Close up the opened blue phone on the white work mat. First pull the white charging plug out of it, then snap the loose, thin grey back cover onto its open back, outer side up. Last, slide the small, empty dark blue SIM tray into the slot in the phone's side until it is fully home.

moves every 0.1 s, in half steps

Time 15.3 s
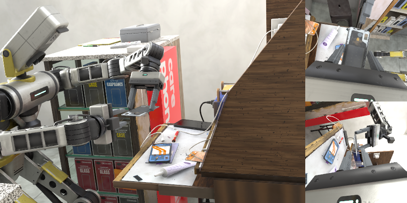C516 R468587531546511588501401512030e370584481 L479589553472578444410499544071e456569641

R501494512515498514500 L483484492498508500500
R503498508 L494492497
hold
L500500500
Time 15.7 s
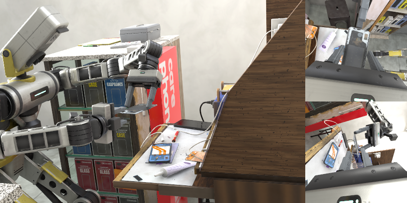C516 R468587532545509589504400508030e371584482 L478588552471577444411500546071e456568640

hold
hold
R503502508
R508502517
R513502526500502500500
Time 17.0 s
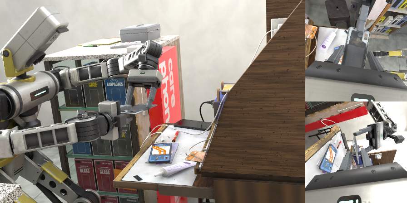C516 R472588540546509588504400508016e375585483 L478588552471577444411500546071e456568640

hold
hold
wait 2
L500500500500500500539
hold
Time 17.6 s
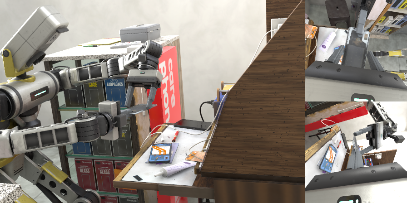C516 R472588540546509588504400508000e375585483 L478588552471577444411500546076e456568640

hold
hold
R500500500498500496500
R500500500494500485500
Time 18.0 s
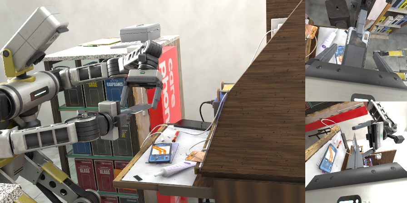C516 R472588540546509588503400509000e375585483 L478588552471577444411500546110e456568640

R500500500485498472500
R500500500470494446500
R500500500456492421500
R500502500452490408500e498516502 L502502502506500497500
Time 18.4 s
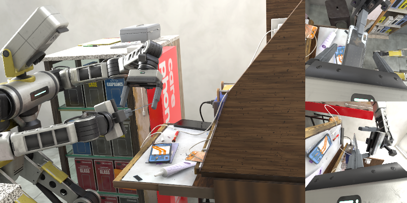C516 R472588540547509588464411528000e375588483 L478588552471577444411500546110e456568640

R500500500450490406500 L503502506511500493500
R500498500450490406500 L503502506513500491500
R500500500450490406500 L505504507515500492500
R500500500450490406500 L503504508517500492500
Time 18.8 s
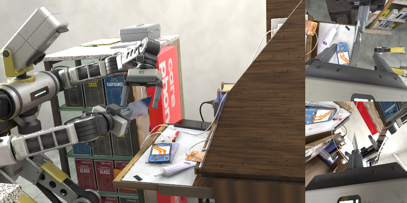C516 R472588540546509588416471547000e375592484 L479588553475584452411500546110e454565637

R500500500448490406500 L505504509517500492500
R500500500448490406500 L505502509517500492500
R500500500450490406500e501520506 L505502509517500492500
R500500502450490404500 L505502509515500492500
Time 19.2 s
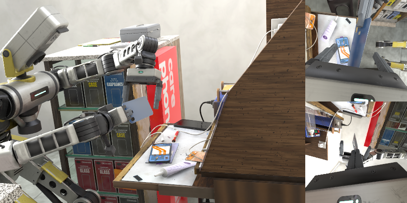C516 R472588540546509588421550536000e376597485 L480589555481591463411500546110e452561632

R500500500450490404500 L503504508515502492500
R500502500450490406500 L503502506513500491500
R500500500451492412500e503516506 L503500506511500493500
R500500500463494432500 L504502504506500497500
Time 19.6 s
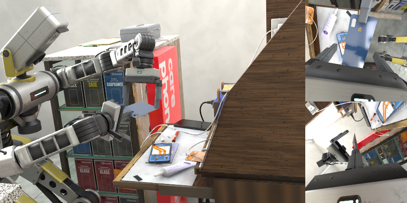C516 R472588540547509588475597503000e377602487 L480589557486595472411500546110e450559629

R500500500477494455500
R500500500488496479500 L500500500
R500500500497500494500
hold
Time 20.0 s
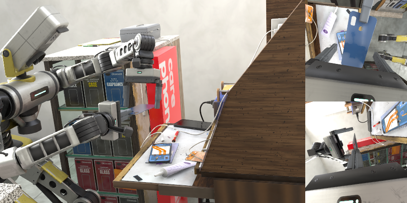C516 R472588540546509588496600492000e377604488 L481590557486595473411500546110e449559629

R500500500500500500500
L500500500502500500470
hold
L500502498500502498500
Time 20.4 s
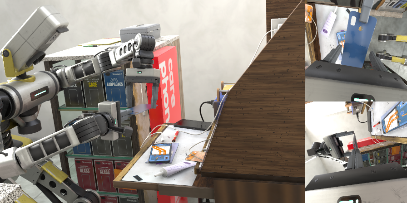C516 R472588540546509588496600492000e377604488 L480589557486596474411499546080e449558628

hold
L502502500
L502500500
hold
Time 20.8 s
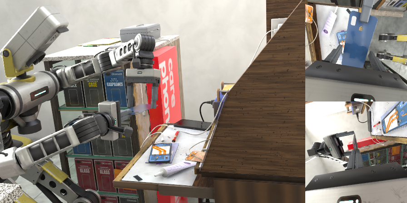C516 R472588540546509588496600492000e377604488 L481590557487596474412500547080e449559628

hold
L500500500500500500488
hold
hold
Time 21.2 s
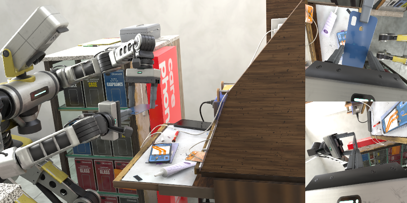C516 R472588540546509588496600492000e377604488 L481590557487596474412500547071e449559628

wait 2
L500500500500500500497
R500500500500500500526
L500500500502500500506
hold
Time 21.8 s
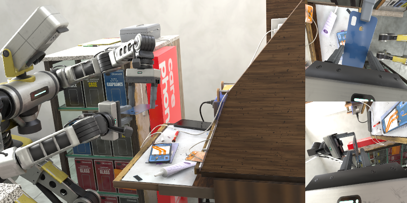C516 R472588540546509588496600492026e377604488 L481590557486596475412500547071e449558627

L500500500500500500500
R500498498
R493498487
R485498474
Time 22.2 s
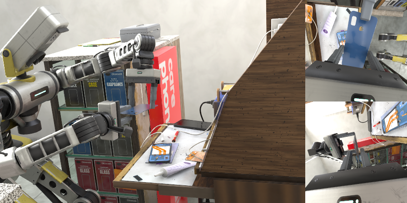C516 R471587539546509588496600492026e377604488 L481590557486596475412500547071e449558627

R484506462495502506500 L502510500500498500500
R490522463487504511500 L502528502502492500500
R512558481469510525500 L506564505506478499500
R532592502453516541500 L507598507508466497500
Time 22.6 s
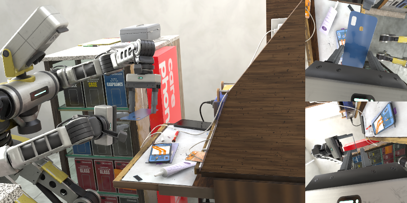C516 R470594532548524584486597480026e374600486 L481597557489596476408500539071e451562630

R538606502444522548500 L509616511508460497500
R533604492438526548500 L507614511508460499500
R523590476436530547500 L503584506506470499500
R512574463437532545500 L502548504502482498500
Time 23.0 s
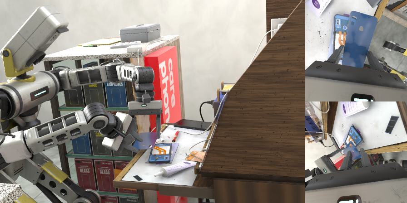C516 R477616531543573553448568448026e384591487 L483620559497598480401499513071e455572636

R503554450437534543500 L502520502500492498500
R496536443435534541500
R488512442436534537500e557446534
R484494446442532532500
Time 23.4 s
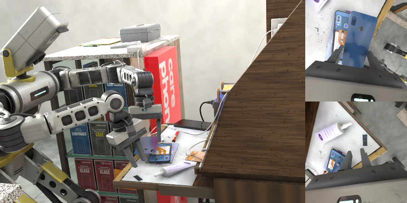C516 R477624519523597501420520444026e396580494 L483623559498598480400500509071e455573637

R486490462459522522500
R492494481479512512500
R497498492491504505500
hold
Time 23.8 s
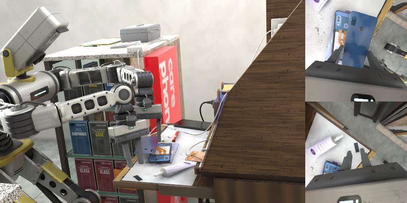C516 R475622513512597479413500451026e401576498 L483623559498598480400500509071e455573637

R500500500
hold
R500502500500500500495 L502502500
R500512500 L512504499
R500526498 L527508497
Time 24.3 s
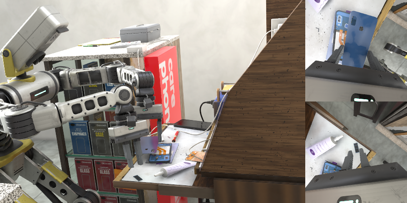C516 R475623513512597479413500451021e402576498 L484623559498598480400500509071e455573636

R498536498 L541512494500498500500
R498538498 L549516493
R500530500 L537518496500500500500
R500520500 L520518498
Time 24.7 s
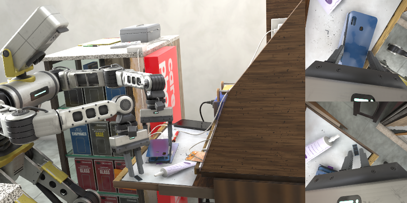C516 R474631513511597479413500451021e401579498 L493626558498598480400499509071e452575628

R500510500500500498500 L510516499
R500506500 L502514498
L500510500
L500506500
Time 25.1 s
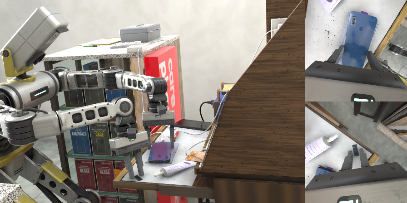C516 R475632513512597479413501451021e401580498 L494629558498598480400500509071e452577627

hold
hold
R500506500500500502488 L502502500500500500510
L502502500500500500509
hold
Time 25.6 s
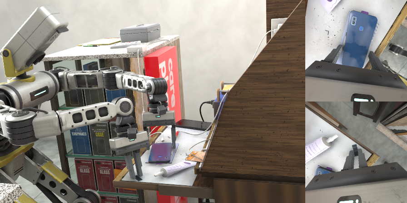C516 R474632513511597478413500452014e401580498 L494629558498598480400500509080e452577627

hold
R502506500500500498494
L500498498
L500492498
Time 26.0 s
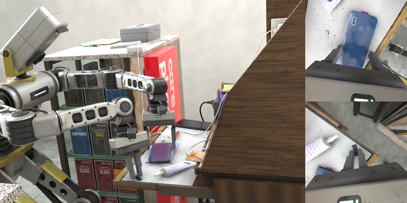C516 R474632513512597478412500452014e401580498 L494629558498598480400500509080e452577627

L500486498
R502500502 L500486498
R502492502 L500492498
R502478500 L500498498500498500460
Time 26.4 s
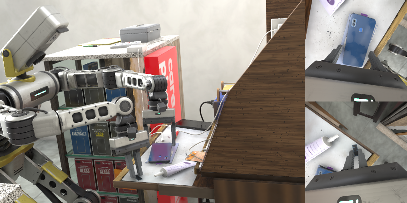C516 R474631513512597479412500452013e401580498 L494627558498598480400500509080e451576626

R500462500
R500464500 L500504500
R500478500 L500512502
R500488500 L500518502
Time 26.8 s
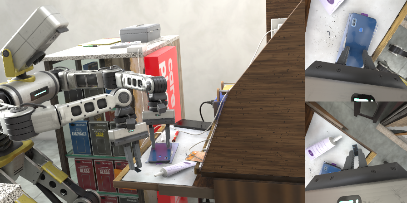C516 R475624513512597479413500451013e401577498 L494628558498598480400500508040e452576627

L500520500
L500518500
L500522500
L500524500
hold
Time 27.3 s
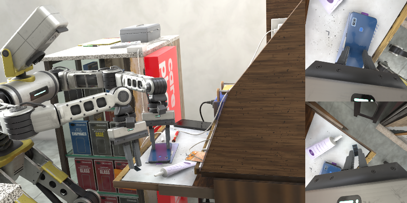C516 R474624513512597479413500451013e401576498 L494629558499598479400501508040e452577627

hold
hold
L500524500
hold
R504504498
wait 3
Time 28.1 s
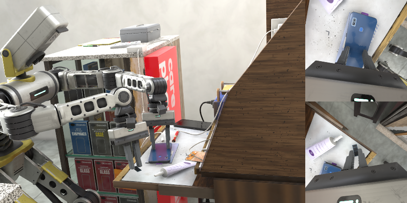C516 R475624513512597478413500451013e401577498 L494629558499598479400501508040e452577627

R501502510502488502500 L500514500
R501502524502476502500 L500506500
R500502538502464502500 L500496500498500502500
R498502550504452502500 L500488500494500501540
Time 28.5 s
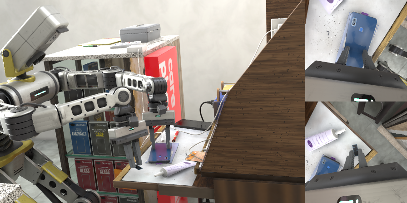C516 R475624518514597482422500438013e401577498 L494629558498598479400500508040e452577627

R498502554504448502500 L502488502486500500540
R498500554502448502500 L500494502480500502529
R500500554502448500500 L500506504479500504500
R498500554502448498500 L500510502484500502500
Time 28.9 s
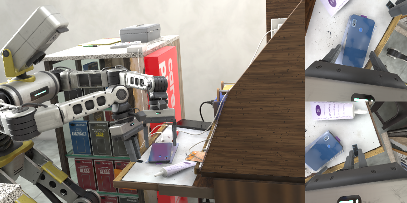C516 R474624530519598490453500412013e402577499 L494627558497594467400500508086e456578637

R498502554500448498500 L500514500
R498502550498452498500 L500514500
R502512538498462498500 L500512500
R507520525500476498500
